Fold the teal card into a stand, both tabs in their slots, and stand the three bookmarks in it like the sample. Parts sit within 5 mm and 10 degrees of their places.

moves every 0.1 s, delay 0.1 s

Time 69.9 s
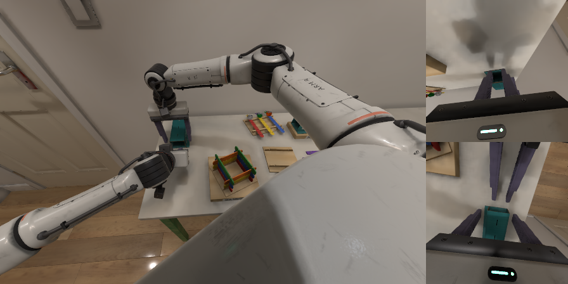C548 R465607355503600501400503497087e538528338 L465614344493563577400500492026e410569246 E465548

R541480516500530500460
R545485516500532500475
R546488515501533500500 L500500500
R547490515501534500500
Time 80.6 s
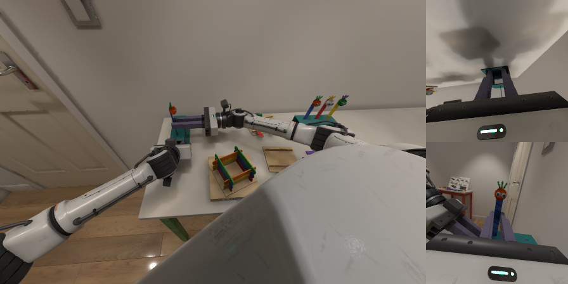C548 R460594359400502492492500600017e585577319 L464617356494559581400500492026e415570249 E465548

R500520502
R500514501500500499500
R499509501500500499525
hold
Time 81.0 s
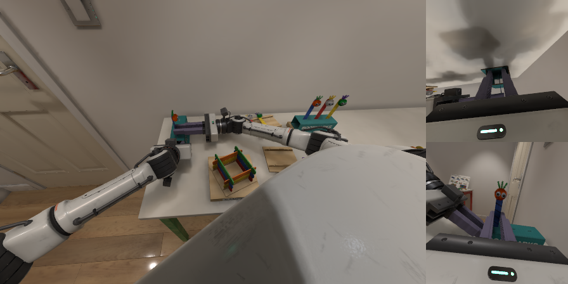C548 R460601359400502492492500600017e583579319 L464617356494559580400500492026e415570249 E465548

hold
hold
hold
hold
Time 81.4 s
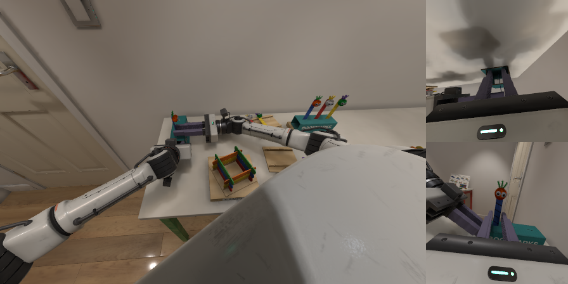C548 R460602359400502492492500600042e583579318 L464617356494559581400500492026e415570249 E465548

R502501501500500499500
R509501501501500492500e513480507
R516500502501500485500
R520500503501500482500
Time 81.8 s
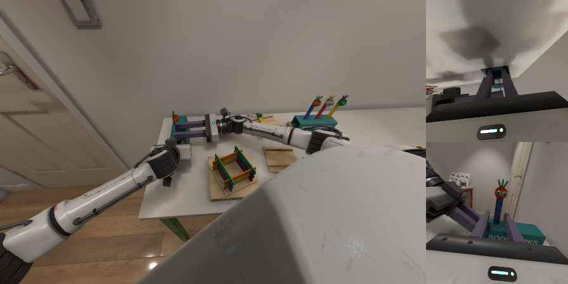C548 R463602359401511492492500600042e588572321 L464618356494559580400500492026e415570249 E465548

R522501502501500482500
R525501503499501483500
R527501504496501484500
R529501506492503485500
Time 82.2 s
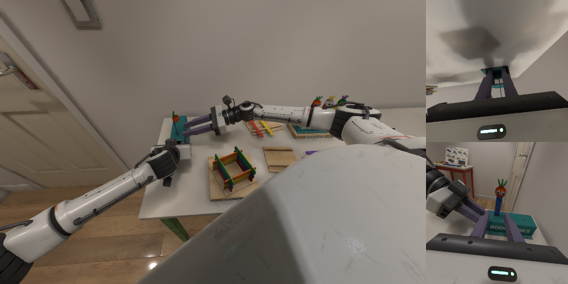C548 R473602360407536493493502600042e596556324 L464618356494559580400500492026e415570249 E465548

R531501507489505486500
R532501507488505487500
R533500507488505487500
R534499508488506487500
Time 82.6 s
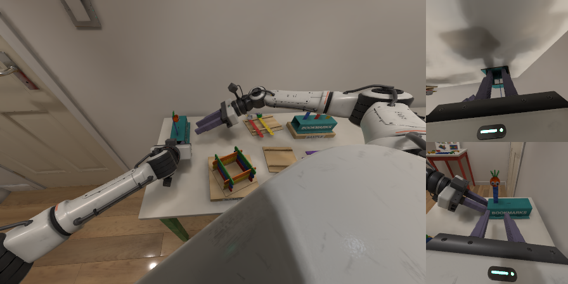C548 R487602363416554492502518598042e601547322 L464618356494559580400500492026e415570249 E465548

R535498509489507487500
R535499509490508487500
R535499509490508487500
R535498510490508487500
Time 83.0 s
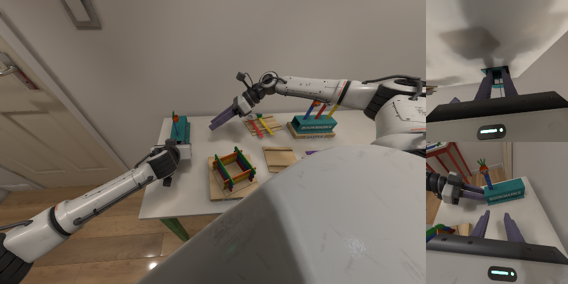C548 R503601366427568491518532593042e605542320 L464618356494559580400500492026e415570249 E465548

R535498510491509487500
R534498510492509487500
R533498510492509487500
R532499510492510487500
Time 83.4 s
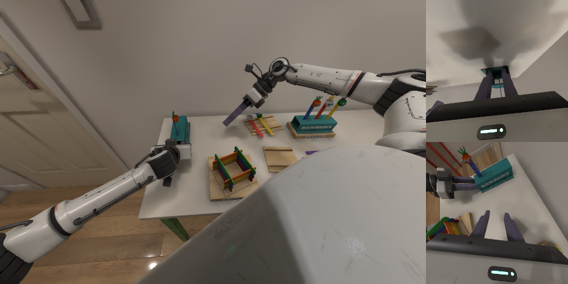C548 R519599370441580490538539584042e606540319 L464618356494559580400500492026e415570249 E465548

R531500510493511487500
R530500510494511487500
R529500509494511487500
R527501509494511487500
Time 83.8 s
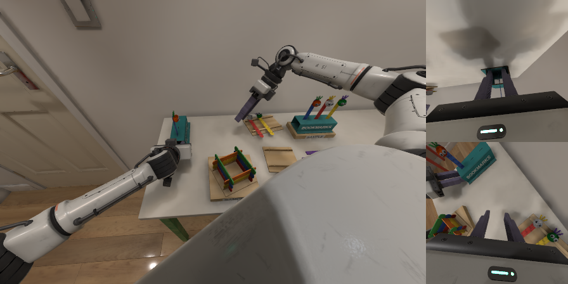C548 R533599374456589490559537572042e605539320 L464618356494559580400500492026e415570249 E465548

R525502509495511487500
R522503509496511487500
R520504508496511487500
R518505507497512487500
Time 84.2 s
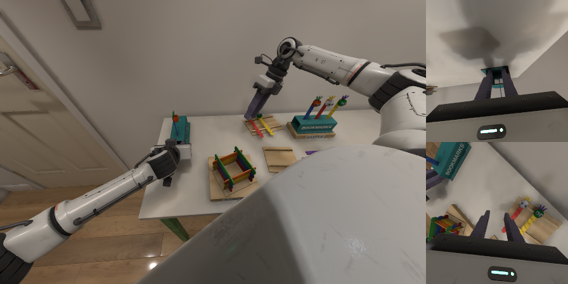C548 R544599378472595490577529558042e602539322 L464618356494559580400500492026e415570249 E465548

R516505507498512486500
R513507507498512486500
R510508506499512487500e490498508
R507509505500512488500
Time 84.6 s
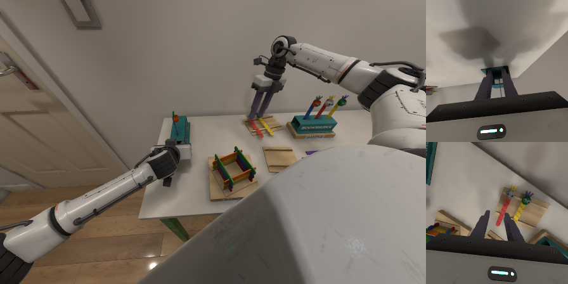C548 R551602381490599490590513541042e598539325 L464618356494559581400500492026e415570249 E465548

R505508504500511489500
R503507502500507493500
R501503501500503497500
hold
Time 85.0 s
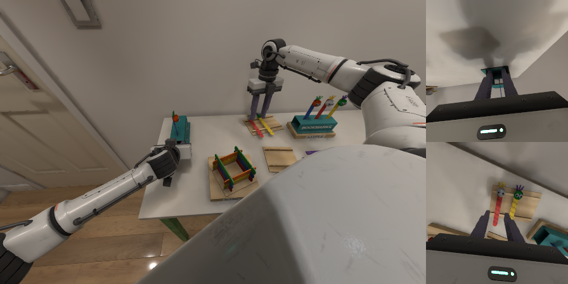C548 R553604382502600491596500528042e595539327 L464617356494559581400500492026e415570249 E465548

R499501501
hold
hold
R500522501
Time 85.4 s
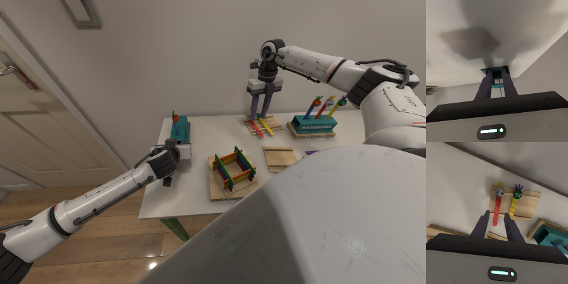C548 R553604382503600491596500528042e595539328 L464617356494559581400500492026e415570249 E465548

R500540501
R500536500499500500500
R500522500
R500511501
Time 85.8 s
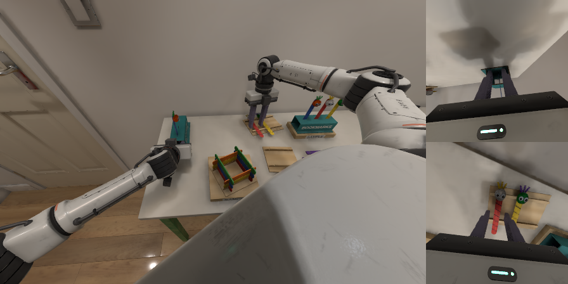C548 R553618382503599490596500528042e594543328 L464617356494559580400500492026e415570249 E465548

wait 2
R499500501500500500460
R499500501500500500460
R499501501500500500460
hold
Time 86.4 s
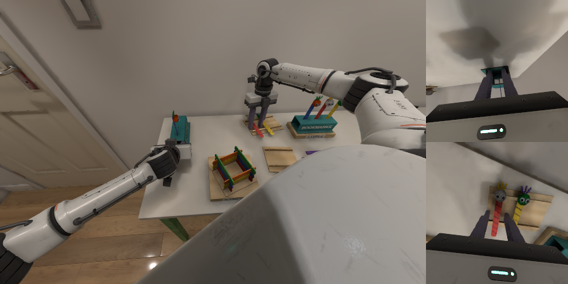C548 R553619382503599490596500528042e594543328 L464617356494559581400500492026e415570249 E465548

R500501500
R500501500500500500479
R498498500500499500500
R490484500500496502500
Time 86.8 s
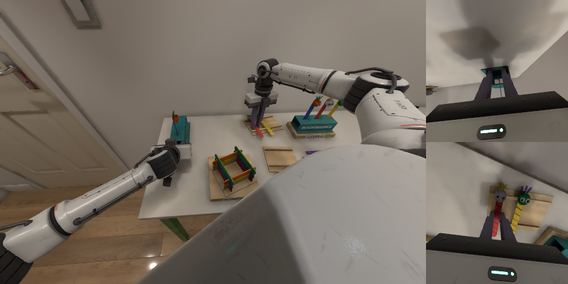C548 R552617381502599490596501529017e594543328 L464617356494559581400500492026e415570249 E465548

R479471499500492504500
R467473497500488506500
R457481496500485508500
R452485496501484509500
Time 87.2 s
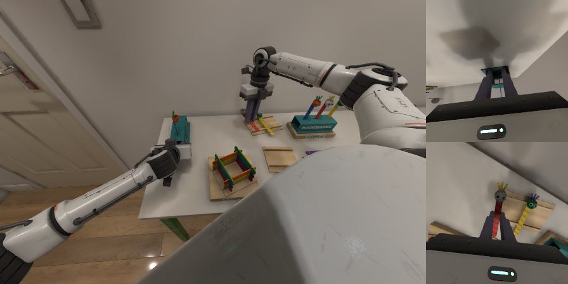C548 R539607380495599490589509544017e591541330 L464617356494559580400500492026e415570249 E465548

R449485497502484510500
R448486497502484509500
R447487497503484509500
R446487498503485509500e477498509
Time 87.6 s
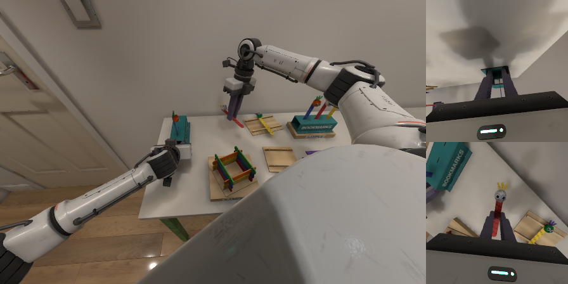C548 R513600378482598492571519568017e582542334 L464617356494559580400500492026e415570249 E465548

R446488498504485509500e474497510
R445489498504485509500
R445490498505485509500
R446491498505485509500
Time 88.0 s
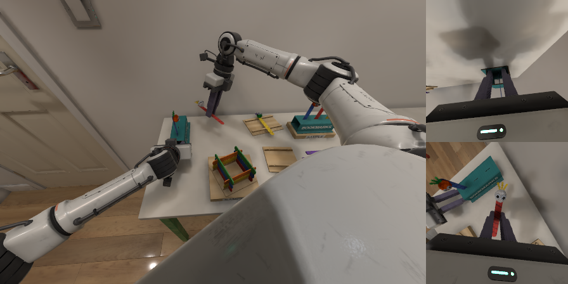C548 R491595377473596492553522582017e569541338 L464617356494559580400500492026e415570249 E465548

R447492498506485509500
R447492498506485509500
R449494497507485509500
R452496497507486509500
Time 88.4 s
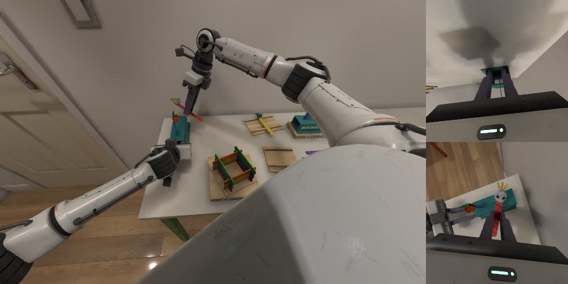C548 R468591375462592493529519594017e556542340 L464617356494559581400500492026e415570249 E465548

R455498496508486509500
R459500496508486509500
R464503496508486509500
R471507494509486509500
